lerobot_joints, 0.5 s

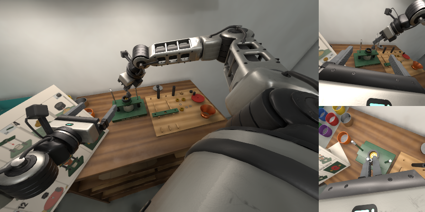R joints 100 61 -106 109 -111 54 44, 536 -257 190, 56 12 -82, 21 -98 0, 7. L joints 84 29 -106 124 -13 -47 -81, 431 -88 241, 63 -76 -17, -77 -64 0, 106. Torso joints 403. Base. Head -44 44. Camera 99 -57 500, 52 -50 -69, -70 -72 0
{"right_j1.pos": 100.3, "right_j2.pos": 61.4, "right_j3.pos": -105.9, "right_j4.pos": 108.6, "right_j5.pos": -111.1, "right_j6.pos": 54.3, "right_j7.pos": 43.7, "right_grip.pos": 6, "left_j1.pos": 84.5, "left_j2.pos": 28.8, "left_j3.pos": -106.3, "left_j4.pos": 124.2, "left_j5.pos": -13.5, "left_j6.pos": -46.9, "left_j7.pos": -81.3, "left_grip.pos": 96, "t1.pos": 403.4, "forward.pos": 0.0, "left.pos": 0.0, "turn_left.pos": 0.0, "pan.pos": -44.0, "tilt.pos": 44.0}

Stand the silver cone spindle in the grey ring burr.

{"right_j1.pos": 99.7, "right_j2.pos": 59.5, "right_j3.pos": -105.6, "right_j4.pos": 106.1, "right_j5.pos": -110.7, "right_j6.pos": 53.8, "right_j7.pos": 43.2, "right_grip.pos": 0, "left_j1.pos": 84.5, "left_j2.pos": 28.8, "left_j3.pos": -106.3, "left_j4.pos": 124.2, "left_j5.pos": -13.5, "left_j6.pos": -46.8, "left_j7.pos": -81.3, "left_grip.pos": 96, "t1.pos": 403.5, "forward.pos": 0.0, "left.pos": 0.0, "turn_left.pos": 0.0, "pan.pos": -44.0, "tilt.pos": 44.0}
